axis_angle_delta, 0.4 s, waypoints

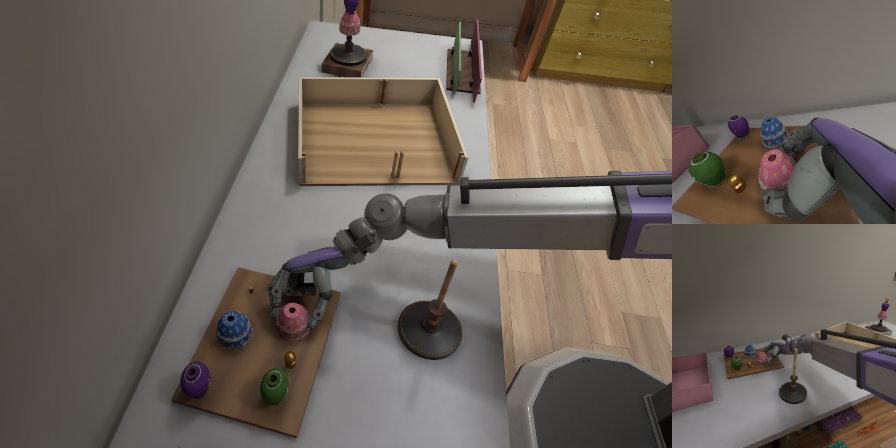R 849 86 38, 14 78 -61, 98 -17 0, 46, tips 16 14 122, 24 74 123, 7 77 123, -8 30 72, -17 30 62. Camera 745 486 730, 6 -66 -75, -99 -13 4

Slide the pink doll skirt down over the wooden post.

position: -0.4 -0.1 2.6; rotation: -0.10 0.17 0.98 0.5; gripper: 3.2; thumb: 0.0 1.4 -0.3; index: 0.0 -0.4 -0.1; middle: 0.0 -0.9 -0.2; ring: 0.0 -0.2 -0.6; little: 0.0 0.0 -0.4
